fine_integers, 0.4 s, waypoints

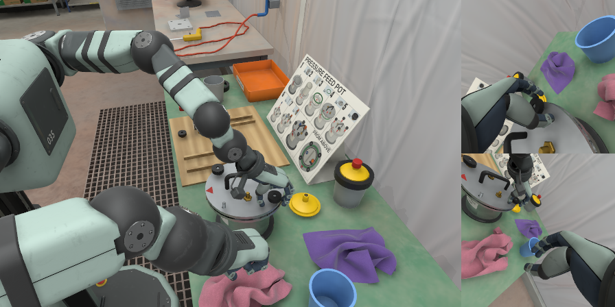R 470 -315 258, 0 0 -100, 91 42 0, 22, tips 13 22 105, 20 56 105, 5 56 105, -8 34 56. L 581 -100 162, 0 2 -100, -100 0 0, 40, tips 12 -14 104, 20 -65 106, 5 -68 106, -8 -34 55. Camera 427 -577 719, 9 77 -63, 99 -14 -3
46990,-31461,25819,-16870,-26467,-34,2188,1263,2193,10475,1960,5640,10520,534,5643,10540,-846,3371,5557,58053,-10025,16209,-22156,22076,240,4005,1226,-1417,10449,2006,-6539,10576,482,-6826,10571,-836,-3362,5498

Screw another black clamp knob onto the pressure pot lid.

46868,-31359,25897,-16871,-26485,-14,2215,1268,2146,10480,1957,5645,10518,529,5585,10544,-857,3369,5577,59298,-8348,16235,-23604,20554,190,3744,1259,-1370,10434,2014,-6409,10569,521,-6418,10505,-867,-3388,5487
